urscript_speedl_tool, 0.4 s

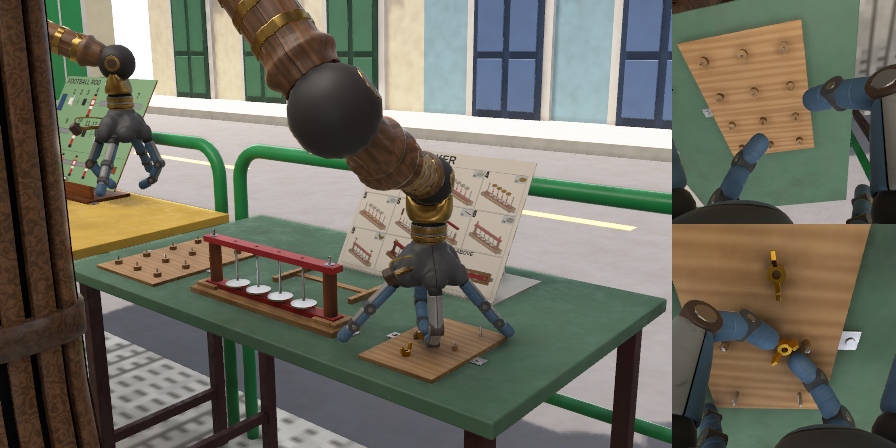R 147 519 1237, 0 100 0, -7 0 100, 21, tips 0 -21 162, 145 0 159, 0 20 162, -140 0 163. L -494 339 1764, 0 100 0, -99 0 13, 55, tips 0 38 168, 146 0 157, 0 -37 168, -146 0 157. Base. Camera 520, 0 24 97, 100 2 0

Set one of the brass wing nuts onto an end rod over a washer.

speedl(in_tool([0.000, 0.001, 0.004, 0.00, 0.00, 0.00]), a=5) # right
rq_move(224) # right
set_thumb([0.000, 0.000, 0.000]) # right
set_index([-0.002, 0.000, 0.002]) # right
set_middle([0.000, 0.000, 0.000]) # right
set_ring([0.001, 0.000, -0.001]) # right
speedl(in_tool([0.000, 0.000, 0.000, 0.00, 0.00, 0.00]), a=5) # left
rq_move(182) # left
set_thumb([0.000, 0.000, 0.000]) # left
set_index([0.000, 0.000, 0.000]) # left
set_middle([0.000, 0.000, 0.000]) # left
set_ring([0.000, 0.000, 0.000]) # left
set_base([0.000, 0.000, 0.000])
